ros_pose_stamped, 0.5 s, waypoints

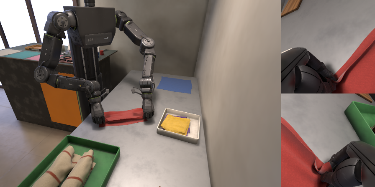R 422 -210 820, -12 15 -98, 90 -40 -17, 0, tips 13 40 104, 19 47 106, 3 41 105, -11 43 103, -24 44 93. L 560 -8 820, -14 10 -98, -79 59 17, 0, tips 11 -36 103, 17 -42 105, 2 -42 105, -11 -42 102, -24 -44 93. Base. Camera 1061 -566 1383, -61 63 -48, 71 71 3
right_pose: {position: {x: 0.4220, y: -0.2103, z: 0.8201}, orientation: {x: -0.837, y: -0.539, z: 0.009, w: 0.095}}
right_gripper: {position: 0.0000}
right_thumb: {thumb_x: 0.0129, thumb_y: 0.0399, thumb_z: 0.1038}
right_index: {index_x: 0.0185, index_y: 0.0470, index_z: 0.1065}
right_middle: {middle_x: 0.0030, middle_y: 0.0409, middle_z: 0.1048}
right_ring: {ring_x: -0.0111, ring_y: 0.0430, ring_z: 0.1028}
right_little: {little_x: -0.0243, little_y: 0.0444, little_z: 0.0926}
left_pose: {position: {x: 0.5603, y: -0.0077, z: 0.8198}, orientation: {x: 0.446, y: -0.891, z: -0.077, w: 0.041}}
left_gripper: {position: 0.0000}
left_thumb: {thumb_x: 0.0114, thumb_y: -0.0364, thumb_z: 0.1034}
left_index: {index_x: 0.0174, index_y: -0.0422, index_z: 0.1052}
left_middle: {middle_x: 0.0024, middle_y: -0.0421, middle_z: 0.1055}
left_ring: {ring_x: -0.0109, ring_y: -0.0422, ring_z: 0.1023}
left_little: {little_x: -0.0238, little_y: -0.0437, little_z: 0.0926}
base: {forward: 0.0000, left: 0.0000, turn_left: 0.000}

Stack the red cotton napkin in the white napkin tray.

right_pose: {position: {x: 0.4223, y: -0.2116, z: 0.8204}, orientation: {x: -0.837, y: -0.539, z: 0.009, w: 0.095}}
right_gripper: {position: 0.0268}
right_thumb: {thumb_x: 0.0127, thumb_y: 0.0197, thumb_z: 0.1042}
right_index: {index_x: 0.0175, index_y: 0.0592, index_z: 0.1049}
right_middle: {middle_x: 0.0033, middle_y: 0.0594, middle_z: 0.1049}
right_ring: {ring_x: -0.0105, ring_y: 0.0593, ring_z: 0.1020}
right_little: {little_x: -0.0229, little_y: 0.0606, little_z: 0.0915}
left_pose: {position: {x: 0.5603, y: -0.0077, z: 0.8198}, orientation: {x: 0.448, y: -0.890, z: -0.075, w: 0.039}}
left_gripper: {position: 0.0265}
left_thumb: {thumb_x: 0.0126, thumb_y: -0.0201, thumb_z: 0.1045}
left_index: {index_x: 0.0174, index_y: -0.0597, index_z: 0.1052}
left_middle: {middle_x: 0.0035, middle_y: -0.0597, middle_z: 0.1049}
left_ring: {ring_x: -0.0108, ring_y: -0.0588, ring_z: 0.1020}
left_little: {little_x: -0.0232, little_y: -0.0605, little_z: 0.0917}
base: {forward: -0.0001, left: -0.0001, turn_left: 0.000}
